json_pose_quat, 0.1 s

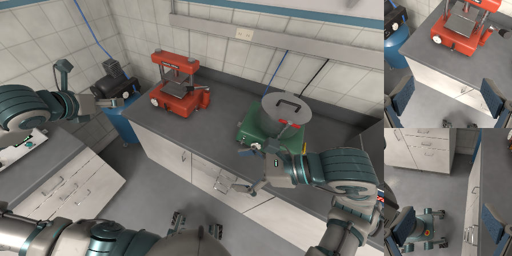R 304 -68 1182, 8 76 -64, 100 -9 2, 96. L 401 375 1259, 79 -1 -62, 9 -99 14, 96. Base. Camera 118 21 1579, 60 14 -79, 24 -97 0
{"right": {"position": [0.304, -0.068, 1.182], "rotation": [0.281, -0.665, -0.615, -0.317], "gripper": 0.096}, "left": {"position": [0.401, 0.375, 1.259], "rotation": [0.042, 0.896, 0.071, 0.436], "gripper": 0.096}, "base": [0.000, 0.000, 0.000]}

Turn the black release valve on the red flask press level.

{"right": {"position": [0.304, -0.070, 1.182]}, "left": {"position": [0.417, 0.375, 1.247], "rotation": [0.038, 0.901, 0.065, 0.427], "gripper": 0.079}}
